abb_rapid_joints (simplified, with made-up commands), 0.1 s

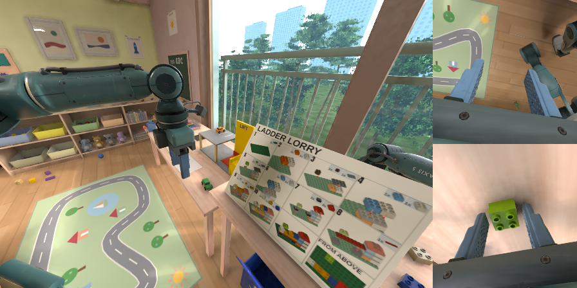R joints 86 41 -96 51 -78 70 -38, 629 -350 19, 18 18 -97, -71 70 0, 45. L joints 124 47 -102 112 115 -94 22, 392 186 221, 0 0 -100, -66 -75 -1, 54. Torso joints 245. Base. Head 14 29. Camera 118 21 460, 85 20 -49, 23 -97 0
T_ROB_R: MoveAbsJ [86.4,41.1,-96.3,51.0,-77.7,69.7,-37.9], v10, fine, tool0;
T_ROB_R: g_MoveTo 45.4;
T_ROB_L: MoveAbsJ [123.5,47.3,-102.2,111.9,115.2,-93.8,21.9], v10, fine, tool0;
T_ROB_L: g_MoveTo 54.4;
Set_torso [245.4];
Set_base [0.0,0.0,0.0];
Set_head [13.5,29.1];

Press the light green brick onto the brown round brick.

T_ROB_R: g_MoveTo 8.1;
Set_base [-0.1,-0.1,0.0];
